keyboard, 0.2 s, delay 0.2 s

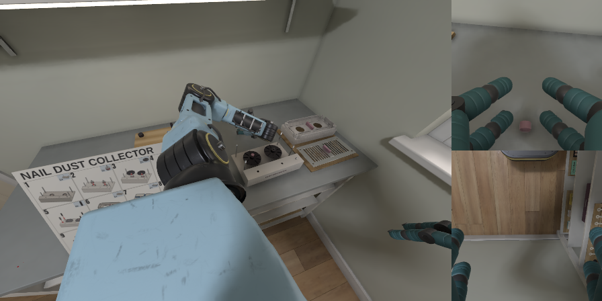R 348 304 8, 0 100 0, -30 0 95, 112, tips 19 -66 131, 19 66 131, -19 66 131, -19 -66 131. L 86 521 631, -37 50 78, 90 -1 43, 27, tips 19 22 131, 19 -21 131, -19 -21 131, -19 21 131. Base. Head 72 49. Camera 578, 0 75 66, 100 0 0

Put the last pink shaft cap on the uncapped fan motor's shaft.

L> a1 f9 s1 i3 j1
